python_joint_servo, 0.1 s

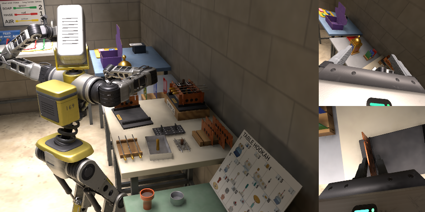R joints 90 -1 -96 91 -111 98 123, 431 43 911, 36 -22 -90, -52 -85 0, 26. L joints 67 103 19 143 -74 83 72, 253 277 1300, 97 -5 -23, 2 -96 29, 110. Torso joints 379. Base. Camera -924 -1250 1705, 72 56 -41, 61 -79 -1
right.servo_j([1.576, -0.017, -1.682, 1.594, -1.933, 1.707, 2.151])
right.gripper.move(0.026)
left.servo_j([1.171, 1.794, 0.325, 2.489, -1.288, 1.453, 1.249])
left.gripper.move(0.110)
torso.move(0.379)
base.move(0.000, 0.000, 0.000)

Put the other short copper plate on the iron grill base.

right.servo_j([1.615, -0.011, -1.643, 1.606, -1.895, 1.743, 2.140])
